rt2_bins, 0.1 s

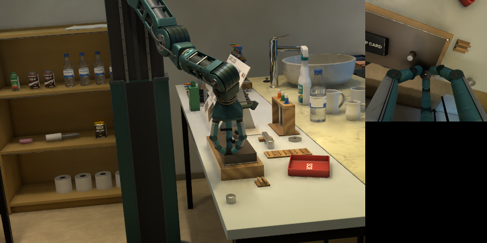R 441 266 909, -1 0 -100, 98 -21 -1, 19, tips 0 -18 152, 14 8 151, -17 10 152. Base. Camera 1803 53 1373, -96 6 -26, 8 99 -7

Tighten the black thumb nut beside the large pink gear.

0 128 128 128 128 128 86 248 128 130 127 126 127 126 130 127 126 128 128 128
